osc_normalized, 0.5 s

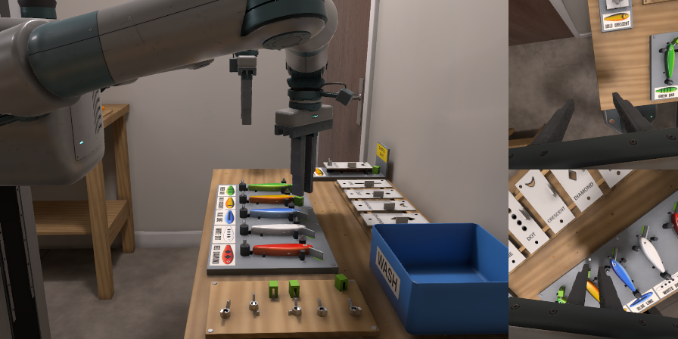R 559 -28 49, 0 0 -100, -72 -70 0, 19. L 449 326 135, 0 0 -100, 2 -100 0, 80. Base. Camera 427 -908 350, 3 96 -28, 100 -4 0

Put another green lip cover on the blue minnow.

[0.037, -0.743, 0.011, 0.001, 0.000, -0.294, 0.70, 0.000, -0.003, 0.001, 0.000, 0.000, 0.000, -0.26, 0.000, 0.000, 0.000]
